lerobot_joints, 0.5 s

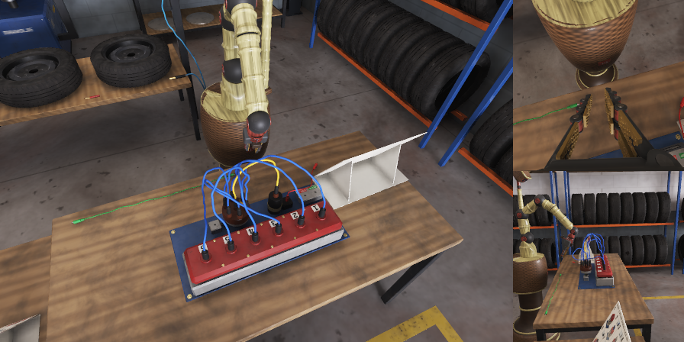R joints 15 -5 51 92 1 70 3, 372 -87 167, -45 14 -88, 32 95 -2, 27. Torso joints 219. Base. Camera 1192 -509 1059, -58 32 -75, 46 89 1
{"j1.pos": 15.2, "j2.pos": -4.9, "j3.pos": 50.7, "j4.pos": 92.0, "j5.pos": 1.0, "j6.pos": 69.8, "j7.pos": 3.1, "grip.pos": 20, "t1.pos": 218.6, "forward.pos": 0.0, "left.pos": 0.0, "turn_left.pos": 0.0}

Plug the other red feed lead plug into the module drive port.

{"j1.pos": 0.1, "j2.pos": -10.7, "j3.pos": 51.6, "j4.pos": 96.0, "j5.pos": -6.9, "j6.pos": 60.7, "j7.pos": -12.9, "grip.pos": 20, "t1.pos": 218.6, "forward.pos": 0.0, "left.pos": -0.1, "turn_left.pos": 0.0}
